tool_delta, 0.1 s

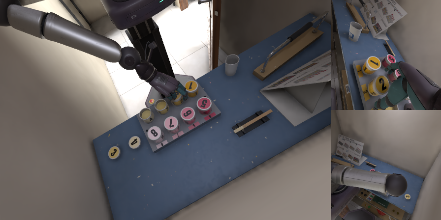R -114 591 351, 1 100 0, 91 -1 -42, 88, tips 15 -5 124, 24 98 126, 6 98 125, -10 41 64, -22 39 58. Base. Camera 697, -23 88 41, 97 25 0

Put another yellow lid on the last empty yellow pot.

R469483471500500508501t500500500i500500500m500501500r500500501l501500501 B500500500
